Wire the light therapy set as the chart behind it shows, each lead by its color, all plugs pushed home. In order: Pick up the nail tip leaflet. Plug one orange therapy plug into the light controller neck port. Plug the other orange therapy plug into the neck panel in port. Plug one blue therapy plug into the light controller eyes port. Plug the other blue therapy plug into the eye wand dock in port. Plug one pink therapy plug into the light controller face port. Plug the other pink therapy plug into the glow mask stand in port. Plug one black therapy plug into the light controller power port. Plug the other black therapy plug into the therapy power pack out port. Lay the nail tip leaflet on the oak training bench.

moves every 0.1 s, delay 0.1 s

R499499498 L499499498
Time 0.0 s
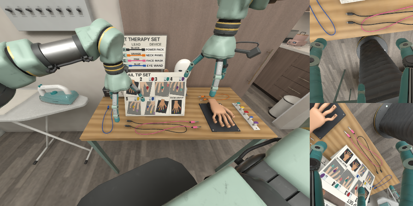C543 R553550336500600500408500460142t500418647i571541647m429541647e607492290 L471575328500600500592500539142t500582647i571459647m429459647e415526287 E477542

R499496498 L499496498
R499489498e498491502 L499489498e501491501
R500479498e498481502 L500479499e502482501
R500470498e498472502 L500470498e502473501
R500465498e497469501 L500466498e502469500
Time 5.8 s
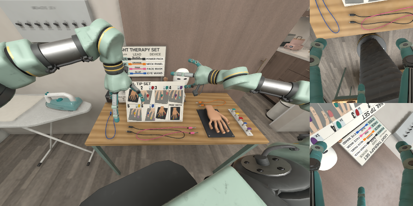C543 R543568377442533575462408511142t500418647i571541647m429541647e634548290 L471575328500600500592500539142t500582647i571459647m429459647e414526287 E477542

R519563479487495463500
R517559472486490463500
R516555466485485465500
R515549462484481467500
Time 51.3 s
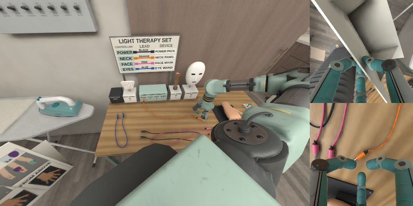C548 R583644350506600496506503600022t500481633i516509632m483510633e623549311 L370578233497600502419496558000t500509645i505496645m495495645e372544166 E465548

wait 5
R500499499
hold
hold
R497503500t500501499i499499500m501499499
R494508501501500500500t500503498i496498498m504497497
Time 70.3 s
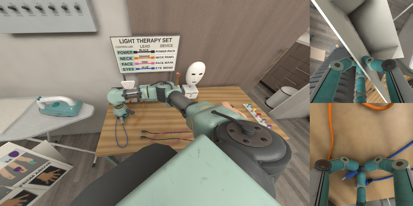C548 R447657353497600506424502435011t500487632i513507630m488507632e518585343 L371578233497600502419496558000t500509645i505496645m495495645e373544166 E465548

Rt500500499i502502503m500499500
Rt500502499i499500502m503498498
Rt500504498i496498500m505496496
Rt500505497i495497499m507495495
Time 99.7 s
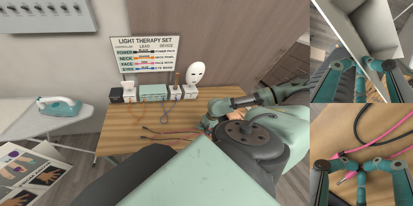C548 R586657330508600501451503587012t500485631i511506630m487507631e626549305 L370578233497600502419496558000t500509645i505496645m495495645e372544166 E465548

hold
Rt500499501i505503506
Ri506504506
Ri507504507m499501501
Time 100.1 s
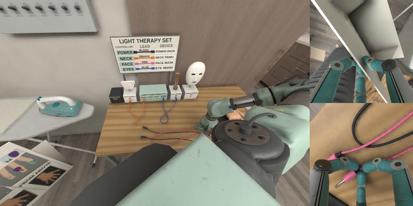C548 R586658331507600502450502587011t500485632i510506629m487507632e626550307 L371578233497600502419496558000t500509645i505496645m495495645e373544166 E465548

Ri508505508
Rt500503501i503502506m503498501
Rt500504501i500500505
Rt500504501i500500504m504497500
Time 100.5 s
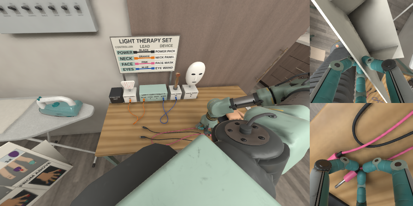C548 R586658331507600502451502587009t500487632i510506629m488507633e626550306 L370578233497600502419496558000t500509645i505496645m495495645e372544166 E465548

Rt500499500i503502503m504497500
Rt500499500m505497500
Rt500501499i502501502m501499499
Rt500504498i499499501m503498497
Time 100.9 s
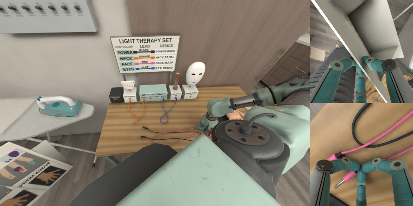C548 R586658331507600502450502587005t500488632i509505629m492505632e626550306 L370579233497600502419496558000t500509645i505496645m495495645e373544166 E465548

Rt500506497i496498499m505497495
Ri495497499m506496495
hold
Rt500503499i499499502m503498498
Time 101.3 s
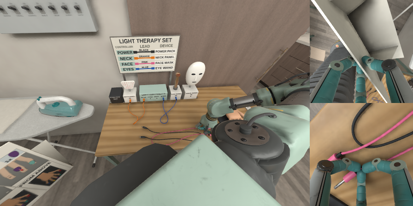C548 R586658331507600502450502587003t500490631i509505628m492505632e626550307 L371578233497600502419496558000t500509645i505496645m495495645e373544166 E465548

hold
hold
R504501500
R503498500
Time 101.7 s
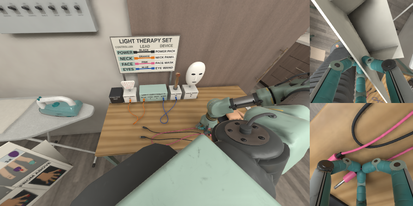C548 R586658331507600502450502587004t500490632i508505629m492505632e626550307 L371578233497600502419496558000t500509645i505496645m495495645e373544166 E465548

R502492500499499500500
R500486501499497500500i498499500
R495477503500493501500t500504498i497498499m505497497
R488472505500489501500t500503499i499499500m503497498
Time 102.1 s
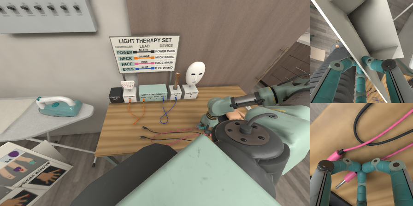C548 R586655331507600501449503586003t500490632i508505630m492505632e626549305 L370578233497600502419496558000t500509645i505496645m495495645e372544166 E465548

R479471508500485501500t500502499
R472475511499481501500t500502499
R465484515499479502500
R460491517499478502500
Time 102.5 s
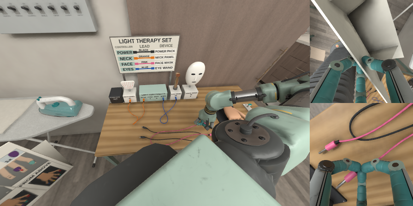C548 R579646334506600502434503575002t500490632i507505630m492506632e627548305 L370578233497600502419496558000t500509645i505496645m495495645e372544166 E465548

R457496519499478502500
R457498519499478502500
R457498519499477502500
R456499518499477502500
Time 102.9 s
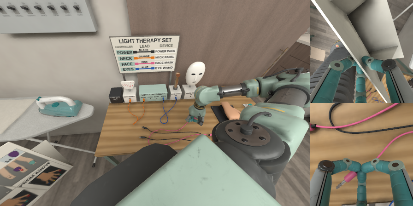C548 R564645340503600501417502555002t500490632i507504630m492506632e621552314 L370578233497600502419496558000t500509645i505496645m495495645e372544166 E465548

R456498518499477502500
R456498518498478502500
R456498519498478501500e466513533
R456499519498478501500e463510533
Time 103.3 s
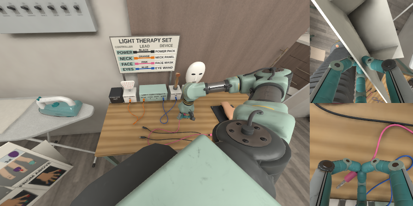C548 R549645347501600500405501531002t500490632i507504630m492506632e612558325 L371578233497600502419496558000t500509645i505496645m495495645e372544166 E465548

R456499519499477501500
R456498519499477501500
R456498519499477501500
R456498519498478501500
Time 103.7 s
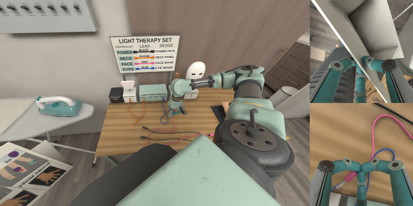C548 R534645353500600498400500504002t500490632i507504630m492506632e599561336 L371578233497600502419496558000t500509645i505496645m495495645e372544165 E465548

R456498519498478501500
R457499519498478501500
R463502521499479501500
R471507523499481501500
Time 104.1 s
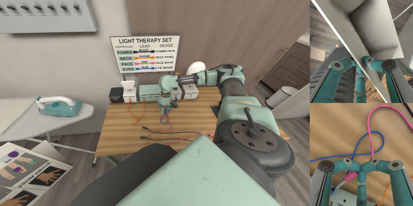C548 R518644360500600495402499478002t500490632i507504630m492506632e585564344 L371578233497600502419496558000t500509645i505496645m495495645e373544165 E465548

R482512525499483501500
R491516525499486500500
R497515523499490500500
R499512520500494500500
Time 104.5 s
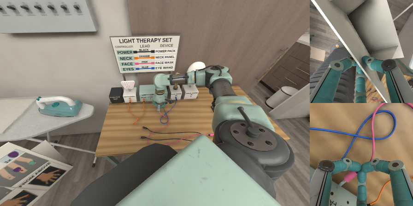C548 R512649369501600493409498460002t500490632i507504630m492506632e575568347 L371578233497600502419496558000t500509645i505496645m495495645e373544165 E465548

R500506514
R500503509
hold
hold
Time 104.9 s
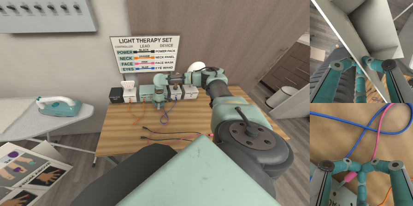C548 R512652374501600493410498456002t500490632i507504630m492506632e571570348 L371578233497600502419496558000t500509645i505496645m495495645e373544165 E465548

hold
R500497500
R498494501500502500500
R496492501500503500500
R496492501500504500500
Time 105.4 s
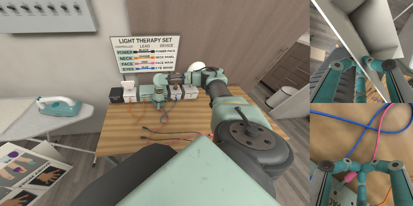C548 R511651374501600493410498457002t500490632i507504630m492506632e571570348 L371578233497600502419496558000t500509645i505496645m495495645e373544165 E465548

R497495502
R498497504
R498500505
R498502505
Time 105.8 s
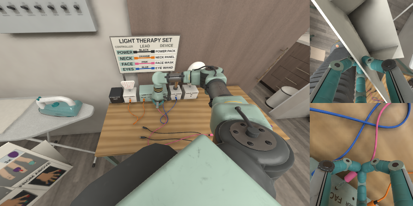C548 R510649375501600493408498460002t500490632i507504630m492506632e570569349 L371578233497600502419496558000t500509645i505496645m495495645e373544165 E465548

R498503504
R498503505
R500498506502500501500
R501493507503499501500
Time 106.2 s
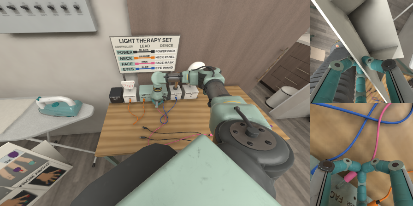C548 R509651377501600493408498460002t500490632i507504630m492506632e568570349 L371578233497600502419496558000t500509645i505496645m495495645e373544165 E465548

R503491508506498501500
R502491509508497501500t500503498i499499499m503496497
R502495510510497501500t500504498i498498499m504495497
R501496512510497501500t500504497i496498498m504494496
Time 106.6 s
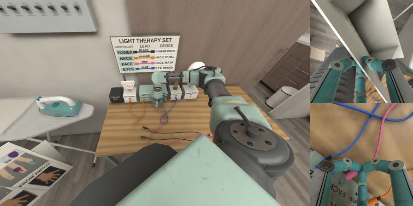C548 R509649379500600498409499458003t500490633i508505631m494507632e569569349 L371578233497600502419496558000t500509645i505496645m495495645e373544166 E465548

R501498512510497501500t500505497i495497498m505494496
R501499511510496500500t500506496i494497497m505494495
R501498511510497501500i495497497
R501497513509497501500t500504497i497498498m502495497
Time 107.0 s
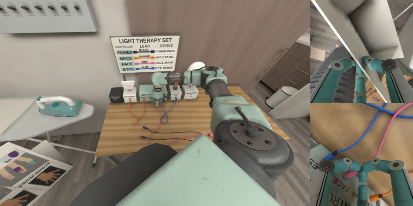C548 R509649382499600509411503454002t500491633i509505631m495507632e571570349 L371578233497600502419496558000t500509645i505496645m495495645e373544166 E465548

R501498513506498501500
R501497514505499500500
R501498511503499500500
R502497509
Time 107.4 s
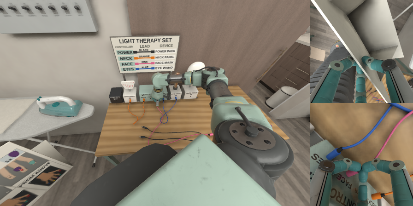C548 R509649385499599516412507452003t500491633i509506631m495507632e571570349 L371578234497600502419496558000t500509645i505496645m495495645e372544166 E465548

R502497509
hold
R501497510
hold
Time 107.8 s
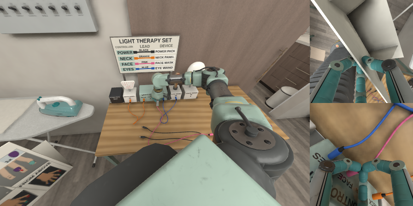C548 R509649386499599517413507452003t500491633i509506631m495507632e572570349 L371578233497600503419496558000t500509645i505496645m495495645e372544167 E465548

hold
hold
R501497504
R502497499t500503498m503495498
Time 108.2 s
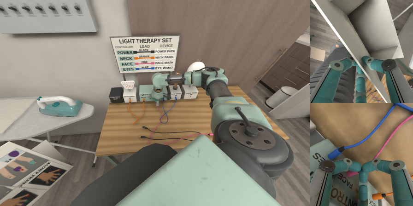C548 R509649386499599517413507452003t500491633i509506631m495508632e571570349 L370578234497600503419496558000t500509645i505496645m495495645e372544167 E465548

R502497497t500500499i499499500m500497499
R502497496t500494499i504502501m494500500
Rt500491499i507504501m490503500
R502498496t500491500i508504502m489503500
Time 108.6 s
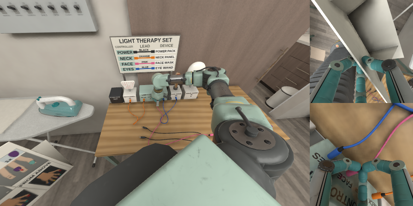C548 R509648384499598518413507452005t500489633i509506631m493507632e573570348 L371578233497600502419497558000t500509645i505496645m495495645e373544165 E465548

R502498496t500495501i507503502
Rt500498500i503501501m497501500
R501499498
hold
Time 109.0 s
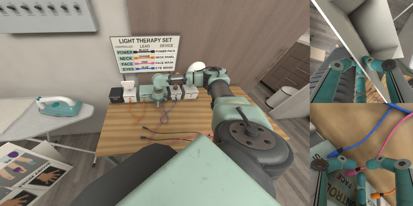C548 R509648383499598518413508452022t500481633i517510633m483510632e573570348 L371578233497600502419496558000t500509645i505496645m495495645e373544165 E465548

hold
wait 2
R501495498
R502490497
R502482492500501500500
